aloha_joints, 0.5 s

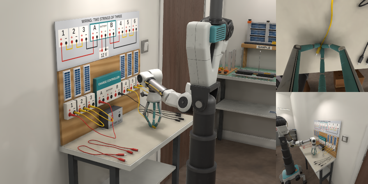R joints 10 -17 20 102 -20 -105 103, 418 -290 813, 0 0 -100, -60 -80 0, 6, tips 0 -14 200, 5 3 200, -7 6 201. Torso joints 514. Base. Camera -625 1631 1631, 49 -83 -27, -86 -51 0
[0.179, -0.302, 0.353, 1.775, -0.355, -1.824, 1.804, 0.04, 0.000, -0.014, 0.200, 0.005, 0.003, 0.200, -0.007, 0.006, 0.201, 0.514, 0.000, 0.000, 0.000]

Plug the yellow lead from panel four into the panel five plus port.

[0.169, -0.288, 0.337, 1.777, -0.336, -1.825, 1.820, 0.00, 0.000, -0.004, 0.196, -0.008, -0.004, 0.195, 0.005, -0.003, 0.194, 0.514, 0.000, 0.000, 0.000]
